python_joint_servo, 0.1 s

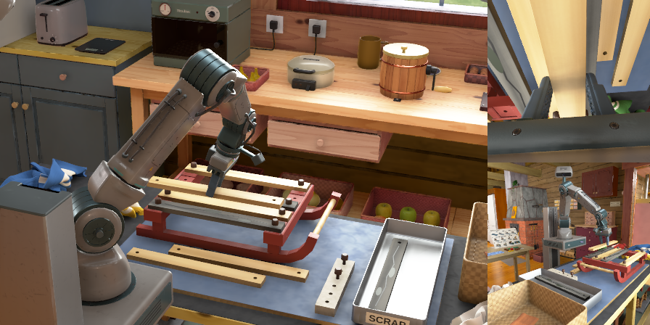R joints 47 41 43 103 -11 49 -95, 546 -72 183, -1 31 -95, -100 -2 0, 39. Torso joints 595. Base. Camera -1158 -787 1117, 85 32 -42, 35 -94 1
arm.servo_j([0.825, 0.707, 0.745, 1.806, -0.196, 0.857, -1.652])
arm.gripper.move(0.039)
torso.move(0.595)
base.move(0.000, 0.000, 0.000)

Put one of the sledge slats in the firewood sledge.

arm.servo_j([0.733, 0.796, 0.714, 1.593, -0.219, 0.961, -1.634])
arm.gripper.move(0.000)
